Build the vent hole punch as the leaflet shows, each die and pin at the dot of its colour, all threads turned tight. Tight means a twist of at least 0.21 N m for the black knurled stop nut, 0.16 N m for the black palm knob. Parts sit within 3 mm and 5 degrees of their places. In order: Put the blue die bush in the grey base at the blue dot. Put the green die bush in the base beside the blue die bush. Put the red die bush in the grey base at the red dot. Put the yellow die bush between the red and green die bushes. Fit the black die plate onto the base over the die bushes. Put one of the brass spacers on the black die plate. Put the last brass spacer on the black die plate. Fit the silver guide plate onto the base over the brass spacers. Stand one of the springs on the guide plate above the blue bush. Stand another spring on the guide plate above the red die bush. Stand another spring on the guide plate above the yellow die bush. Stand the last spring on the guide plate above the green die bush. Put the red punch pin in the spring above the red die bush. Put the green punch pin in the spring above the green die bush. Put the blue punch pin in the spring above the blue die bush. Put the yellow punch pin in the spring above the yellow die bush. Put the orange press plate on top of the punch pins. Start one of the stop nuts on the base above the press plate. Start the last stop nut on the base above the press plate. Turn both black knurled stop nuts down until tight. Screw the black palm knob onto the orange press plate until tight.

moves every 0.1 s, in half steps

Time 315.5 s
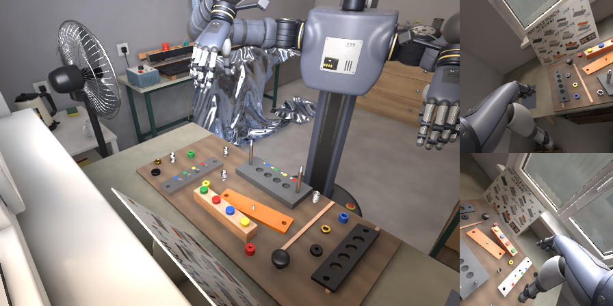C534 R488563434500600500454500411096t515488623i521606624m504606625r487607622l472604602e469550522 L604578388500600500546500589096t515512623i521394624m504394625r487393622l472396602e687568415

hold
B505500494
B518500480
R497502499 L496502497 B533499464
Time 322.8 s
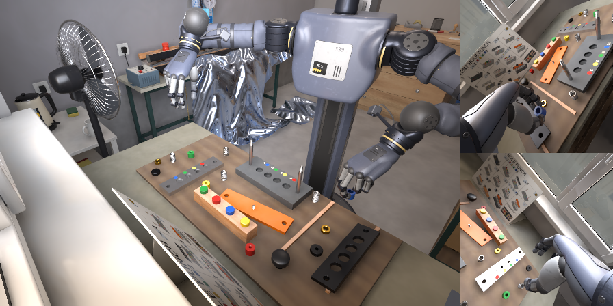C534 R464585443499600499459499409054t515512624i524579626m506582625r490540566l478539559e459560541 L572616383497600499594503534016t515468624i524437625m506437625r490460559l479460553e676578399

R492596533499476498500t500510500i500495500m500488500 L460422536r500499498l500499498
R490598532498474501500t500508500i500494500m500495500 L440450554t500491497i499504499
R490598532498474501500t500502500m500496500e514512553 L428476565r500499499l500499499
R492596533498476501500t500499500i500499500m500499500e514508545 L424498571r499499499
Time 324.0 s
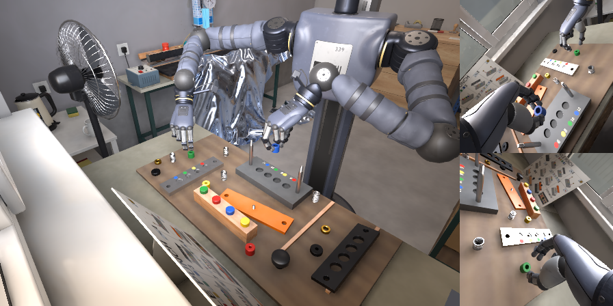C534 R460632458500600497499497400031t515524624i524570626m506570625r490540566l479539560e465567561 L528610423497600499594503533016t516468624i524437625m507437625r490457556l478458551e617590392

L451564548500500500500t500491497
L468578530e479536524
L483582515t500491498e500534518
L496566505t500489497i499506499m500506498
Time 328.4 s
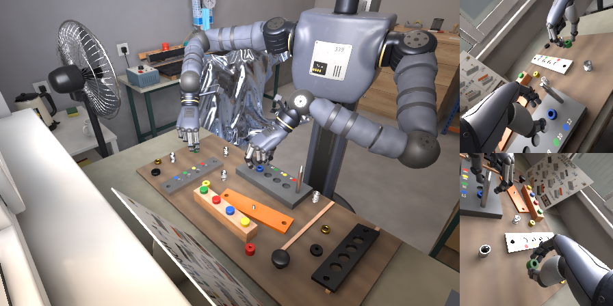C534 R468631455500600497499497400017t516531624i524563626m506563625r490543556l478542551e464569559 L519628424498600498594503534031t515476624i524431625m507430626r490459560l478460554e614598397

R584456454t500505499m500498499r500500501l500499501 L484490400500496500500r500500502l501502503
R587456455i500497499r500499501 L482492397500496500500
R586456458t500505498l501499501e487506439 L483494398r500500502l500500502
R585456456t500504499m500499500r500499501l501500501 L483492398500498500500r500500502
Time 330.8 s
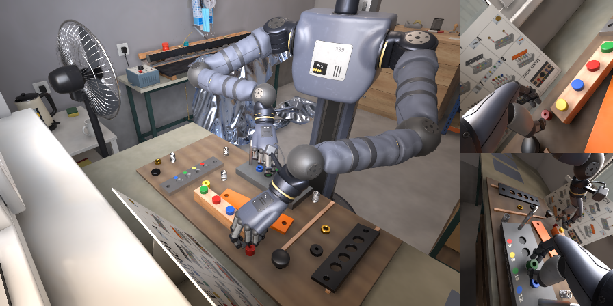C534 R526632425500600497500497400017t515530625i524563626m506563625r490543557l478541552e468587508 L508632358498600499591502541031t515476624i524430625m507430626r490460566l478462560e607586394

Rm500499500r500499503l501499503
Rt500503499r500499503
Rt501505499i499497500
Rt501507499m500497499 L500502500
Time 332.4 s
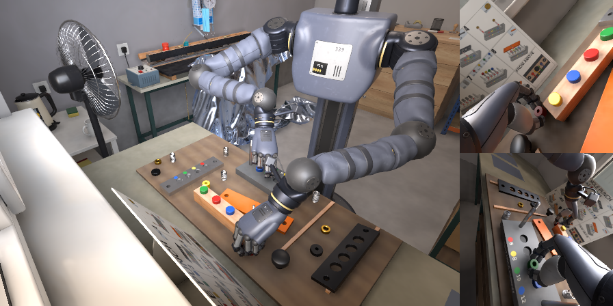C534 R526635424500600497499497400017t516531624i524563625m506563625r490541560l479541555e469589508 L508640358498600499591502541018t515470624i524437625m506437625r490460565l479461559e606590395

R500500500t500504499l500500499 Lt501486495l501499497
Rr500500501 Lt501486496i499508497m500508497r500500497l501500497
Ri500498499r500500501l500500501 Lt500488497i499508498m500507498
Rt500502500i500499500m500499500r500500501 Li499507498r500500497l500500498
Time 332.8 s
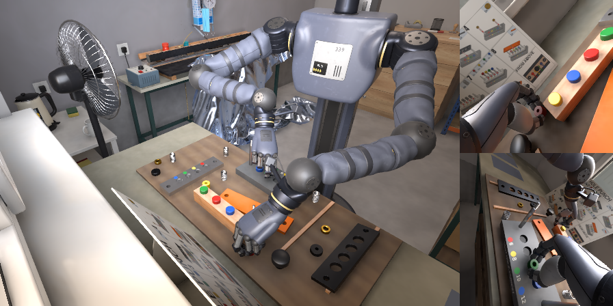C534 R526635424500600497499497400017t516530624i524563625m506563625r490541560l478541554e469589508 L508640358498600499591502541016t515469624i524437625m506438625r491460561l479461556e606590395

Rt500499500i500501500m500501500r500500499l500501500 Lt500488497m500506498r500500497l500500498
Rt500498500i500502500m500502500r500500499l500500499 Lt501489497i499505498m500505498l500500498
Rt500497500i500504500m500504500 Lt500491498i500504499m500504499r499499497l500499498
Rt500496500 Lt500493498i500503499l500499498
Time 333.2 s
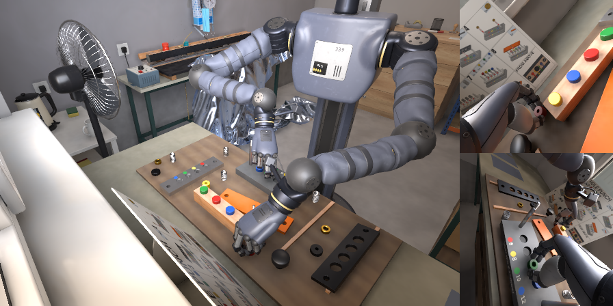C534 R526635424500600497499497400021t516529624i524565625m506565625r490541559l478541554e469589508 L508640358498600499591502541016t515469624i524438625m506438625r491460558l479460553e606590395

Lm500503499
Lt500494498i499503499r500499499l500499499
R500498500 L500496500t500495499m500503499r500498499
R500482500e495486496 L500480500i499502500r500498500e505486493
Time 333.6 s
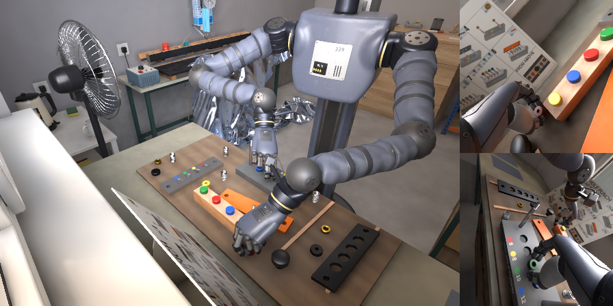C534 R526635424500600497499497400027t515526624i524567626m506567625r490541559l478541554e469589508 L508640358498600499591502541017t515470624i524437625m506438625r490458557l478459552e606590395

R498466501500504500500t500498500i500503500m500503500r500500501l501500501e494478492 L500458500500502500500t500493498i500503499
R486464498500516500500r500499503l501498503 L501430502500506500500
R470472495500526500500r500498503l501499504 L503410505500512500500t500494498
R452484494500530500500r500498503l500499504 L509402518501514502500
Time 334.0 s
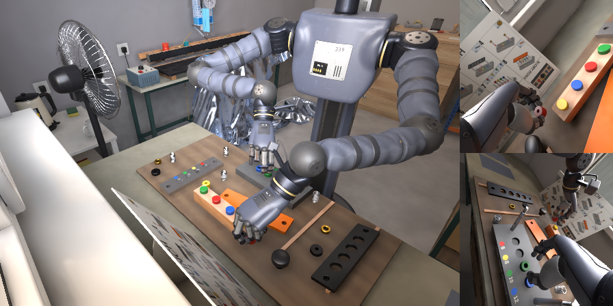C534 R523629424500600497489497401031t515524624i524570626m507570625r490540562l479539556e468586507 L508626358498600499593503537017t515469624i524437625m506438625r490457557l478459552e608584393

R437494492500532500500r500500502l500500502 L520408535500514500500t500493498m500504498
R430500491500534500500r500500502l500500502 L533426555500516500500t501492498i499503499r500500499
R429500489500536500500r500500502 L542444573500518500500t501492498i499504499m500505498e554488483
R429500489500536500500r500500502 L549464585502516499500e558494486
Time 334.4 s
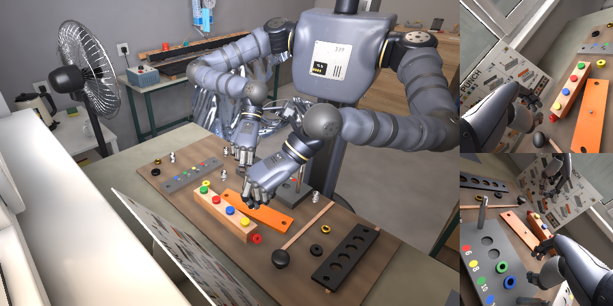C534 R509628422499600497464497407031t515524624i524570626m507570625r490540564l478539559e467585510 L515610369497600498596503526007t515463622i523440624m506442624r490457557l478459551e616580389

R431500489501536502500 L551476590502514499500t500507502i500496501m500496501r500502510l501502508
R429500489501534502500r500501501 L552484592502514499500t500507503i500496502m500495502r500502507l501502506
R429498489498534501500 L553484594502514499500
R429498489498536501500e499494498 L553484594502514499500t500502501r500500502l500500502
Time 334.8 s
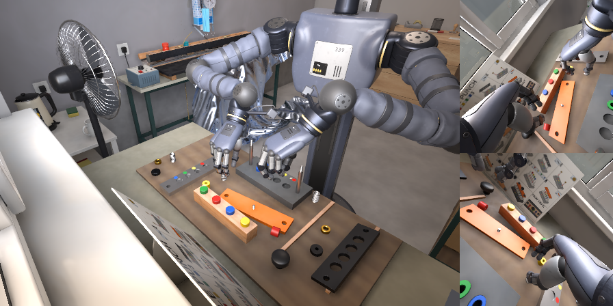C534 R493628419499600497442497419031t515524624i524570626m507570625r490540566l478539559e466585511 L526605388497600498599504516016t515469624i523437626m506438625r490459564l479461557e628580387

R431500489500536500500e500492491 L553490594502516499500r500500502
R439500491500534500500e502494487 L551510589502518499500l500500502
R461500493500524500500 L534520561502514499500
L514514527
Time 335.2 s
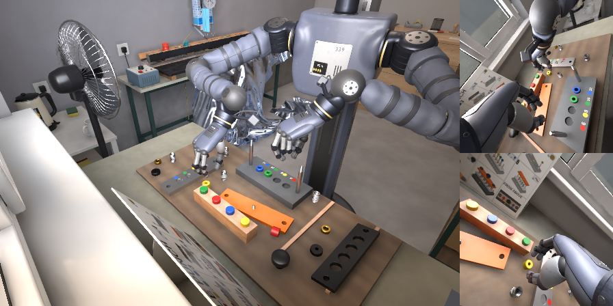C534 R481628417498600498424497435031t515524624i524570626m507570625r490540566l478539559e467584509 L535606405496600499600504505016t515469625i523437626m506438625r490459565l479461559e636582388

hold
hold
hold
Lt500501500i501499500
R500500500 Lt500509502i500489502m500505496
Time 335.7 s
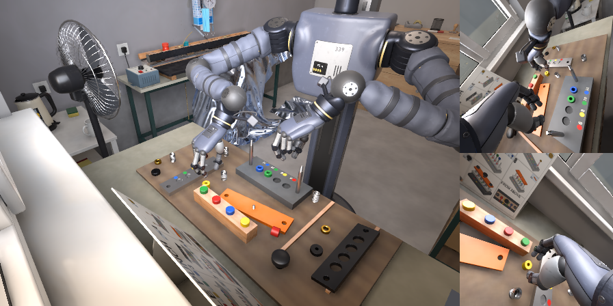C534 R481628417498600498424497435031t515524624i524570626m507570625r490540566l478539559e467584509 L536607406497600499600503504016t515469625i523437626m506438625r490459566l479461560e636582388

Lt499524502i498474502m499518478
Lt500533500i493464499m500518462
Lt500533497i493470496m500513460
Lt500523496i494482495m501501473
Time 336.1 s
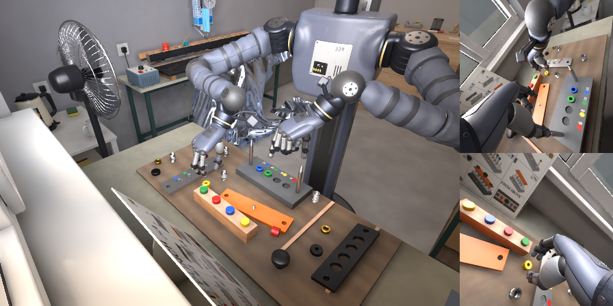C534 R481628417498600498424497435031t515524624i524570626m507570625r490540566l478539559e467584509 L535607406497600499600503504055t515500626i518402626m506457589r490459566l479461560e636582388

Lm501500486
Lm500499494
Li499499500m500500497
hold
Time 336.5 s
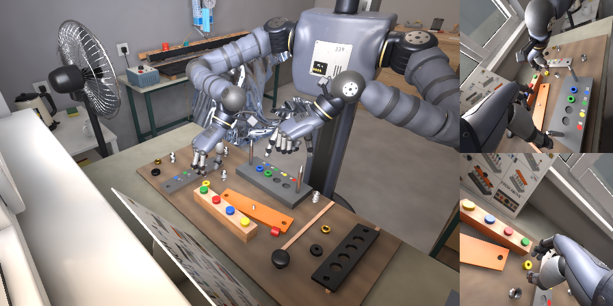C534 R481628417498600498424497435031t515524624i524570626m507570625r490540566l478539559e467584509 L535607406497600499600503504071t515512623i515394623m506456575r490459566l479461560e636582388

L501498497503498501500t500489501i499514502
L500490491509488500500t500482502i500518502
L497488481516480501500i500516501
L492500472522474502500t500487500i500512500
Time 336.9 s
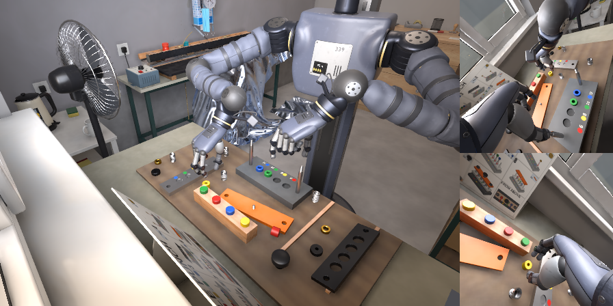C534 R481628417498600498424497435031t515524624i524570626m507570625r490540566l478539559e467584509 L535605404496600507599503515046t515495625i515412625m506456574r490459566l479461560e636582388

L493518465524472503500t500489500i500512500
L492528459525470505500t500489500i500512500
L492532454524470508500t500489500i500511500
L492532454522470509500t500491500i500505500
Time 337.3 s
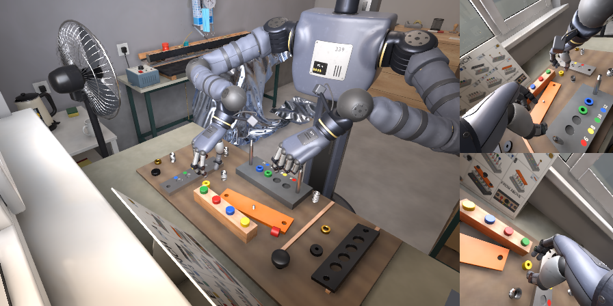C534 R481628417498600498424497435031t515524624i524570626m507570625r490540566l478539559e467584509 L533611395488596524593502536026t515482625i515426625m506456574r490459566l479461560e638586389

L492532454522470509500t500501500
L490532455522470509500t501493499i501511498m500500498r500500499l500500499
L492532454522470511500t500498500i500502500m500501500r500500501l501500500
L493532456521470514500t501491499i501508499m500500499r500500499l500500499
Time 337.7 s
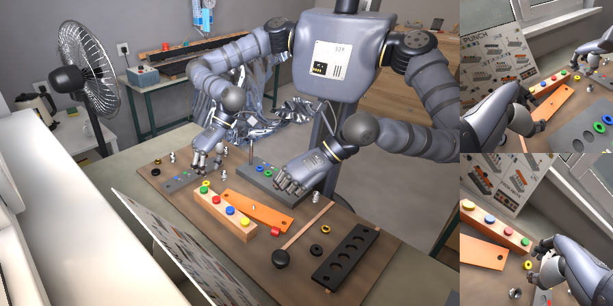C534 R481628417498600498424497435031t515524624i524570626m507570625r490540566l478539559e467584509 L531617386475590536583501556018t515478624i515432625m506457573r490459566l479461559e641592392

L494534458519470515500t500501500i500496501m500500501r500500501l500500501
L493534456519470515500t500501500
L493534456517470516500
L492532459518470518500i499498500
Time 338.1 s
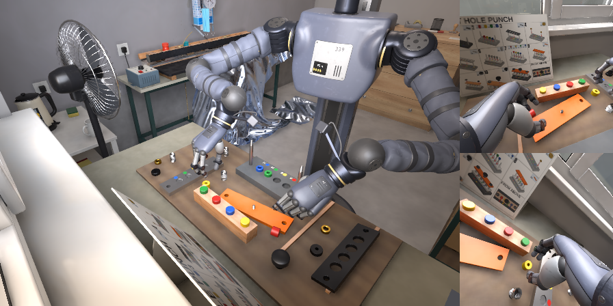C534 R481628417498600498424497435031t515524624i524570626m507570625r490540566l478539559e467584509 L528624377457581540568501573020t515478624i516429625m506457574r490459566l478461560e643598395

L493532461516470519500
L494526467513474516500
L496520475508480512500
L497512486506488508500
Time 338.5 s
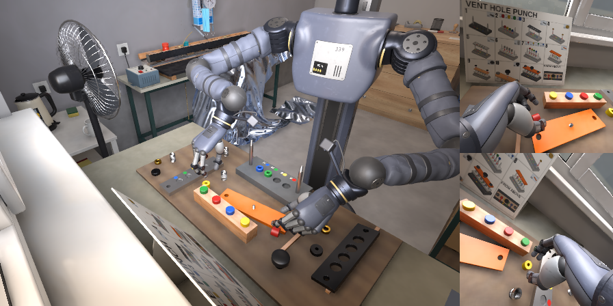C534 R481628417498600498424497435031t515524624i524570626m507570625r490540566l478539559e467584509 L527629370442572538555500584020t515478624i515428625m506457574r490459566l478461560e644603399

L498506492
L499502498501498502500
L500500500
hold
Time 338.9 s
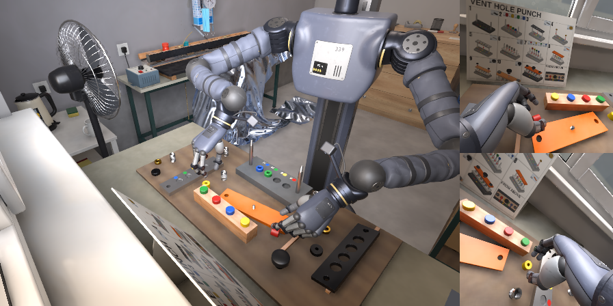C534 R481628417498600498424497435031t515524624i524570626m507570625r490540566l478539559e467584509 L527630370440570538554500584020t515478624i515428625m506457574r490459566l478461560e644604399

hold
hold
L501508502499488498500
L501518502499478498500
L499528503500482500500e501520515
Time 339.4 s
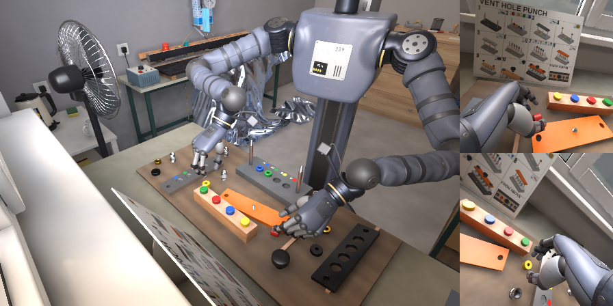C534 R481628417498600498424497435031t515524624i524570626m507570625r490540566l478539559e467584509 L527632370437571532545500589020t515478624i515428625m506457574r490459566l478461560e644607401

L501536502498490501500e502516512
L502540499
L500536500
L500520500
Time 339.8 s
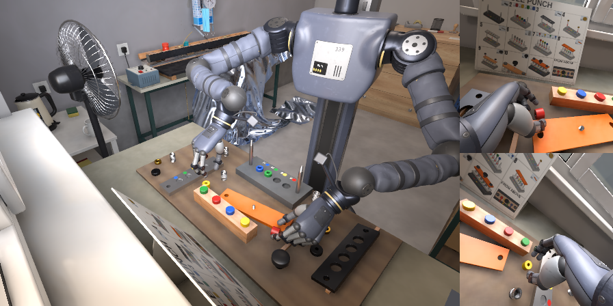C534 R481628417498600498424497435031t515524624i524570626m507570625r490540566l478539559e467584509 L527640370436571530543501590020t515478624i515428625m506457574r490459566l478461560e644609403

hold
hold
Lt499496500i500504500
Li500505500
Lt499496500i500505500
